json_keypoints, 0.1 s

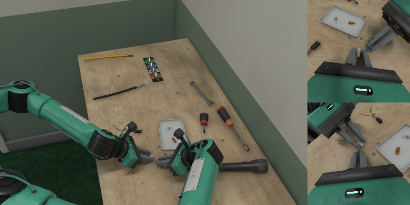R 518 -430 23, -5 76 -65, 100 6 0, 9. L 519 -376 18, 58 -46 -67, -63 -77 -1, 22. Camera -75 -743 944, 63 36 -69, 49 -87 -1
{"right": {"points": [523.4, -521.3, 100.6, 503.4, -430.7, 23.2, 532.2, -428.9, 23.2]}, "left": {"points": [450.3, -320.0, 98.5, 506.2, -391.8, 17.7, 532.5, -359.6, 17.9]}}

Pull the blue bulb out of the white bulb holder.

{"right": {"points": [524.1, -520.2, 93.3, 508.5, -429.3, 15.9, 528.4, -428.0, 16.0]}, "left": {"points": [450.4, -320.1, 98.5, 506.2, -392.0, 17.6, 532.5, -359.8, 17.9]}}
